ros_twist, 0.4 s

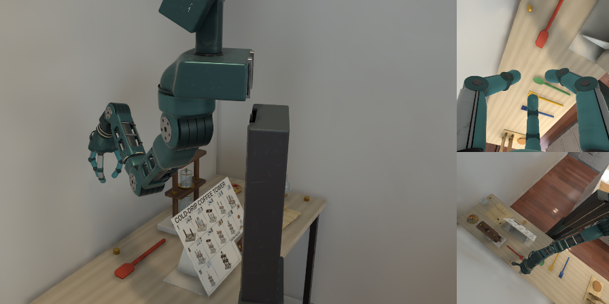R 432 -410 396, 0 0 -100, -90 44 0, 42, tips 0 -29 152, 25 15 153, -26 15 153. Base. Camera -119 1143 1094, 8 -93 -35, -99 -10 3

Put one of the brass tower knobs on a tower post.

twist: {linear: {x: 0.001, y: 0.002, z: 0.002}, angular: {x: 0.00, y: 0.00, z: 0.00}}
gripper: {position: 0.042}
thumb: {thumb_x: 0.000, thumb_y: 0.000, thumb_z: 0.000}
index: {index_x: 0.000, index_y: 0.000, index_z: 0.000}
middle: {middle_x: 0.000, middle_y: 0.000, middle_z: 0.000}
cmd_vel: {linear: {x: 0.065, y: -0.004}, angular: {z: -0.284}}
